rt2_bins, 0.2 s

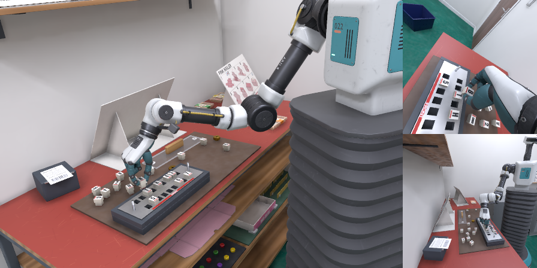R 573 -253 100, -1 0 -100, 93 37 -1, 6, tips 15 32 123, 16 61 125, 6 45 63, -10 42 56, -22 41 51. Base. Camera 656 676 637, -27 -88 -40, -94 33 -7

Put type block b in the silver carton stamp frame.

0 143 146 125 128 128 157 255 128 128 128 128 128 128 128 128 128 128 128 128 128 128 128 128 128 128
